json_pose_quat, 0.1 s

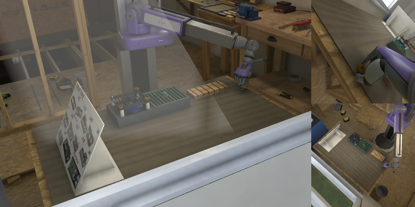R 670 439 24, 0 0 -100, 57 -82 -1, 16, tips 15 23 122, 15 72 123, 7 36 87, -8 32 78, -18 32 70. Base. Camera 2174 -436 870, -85 20 -48, 27 96 -7
{"arm": {"position": [0.670, 0.439, 0.024], "rotation": [0.002, -0.954, -0.300, 0.001], "gripper": 0.016, "thumb": [0.015, 0.023, 0.122], "index": [0.015, 0.072, 0.123], "middle": [0.007, 0.036, 0.087], "ring": [-0.008, 0.032, 0.078], "little": [-0.018, 0.032, 0.070]}, "base": [0.000, 0.000, 0.000]}

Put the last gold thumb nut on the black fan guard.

{"arm": {"position": [0.670, 0.439, 0.025], "gripper": 0.011, "thumb": [0.015, 0.028, 0.122], "index": [0.015, 0.069, 0.123], "ring": [-0.008, 0.031, 0.077], "little": [-0.018, 0.032, 0.071]}}
